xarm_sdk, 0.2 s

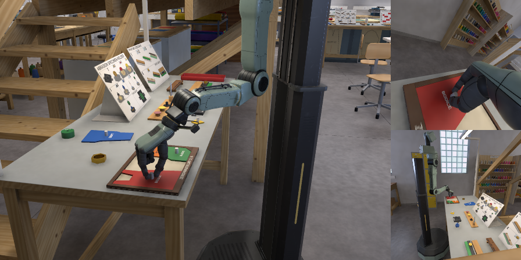R 460 232 31, 6 1 -100, 95 29 6, 4, tips 18 39 148, 22 70 151, 8 54 76, -13 51 68. Base. Camera 473 1267 585, -14 -92 -36, -99 15 0
arm.set_servo_cartesian([460.2, 231.8, 30.9, 176.7, 0.2, 107.0])
arm.set_gripper_position(26)
arm.move_thumb(18.4, 39.4, 148.1)
arm.move_index(21.6, 69.9, 150.7)
arm.move_middle(8.1, 54.2, 76.0)
arm.move_ring(-13.5, 51.4, 67.6)
base.move(0.0, 0.0, 0.0)

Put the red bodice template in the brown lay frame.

arm.set_servo_cartesian([460.3, 231.8, 31.2, 176.7, 0.2, 107.0])
arm.set_gripper_position(37)
arm.move_thumb(18.4, 38.2, 148.0)
arm.move_index(21.6, 70.2, 150.0)
arm.move_middle(8.0, 53.4, 76.5)
arm.move_ring(-13.5, 51.4, 67.5)
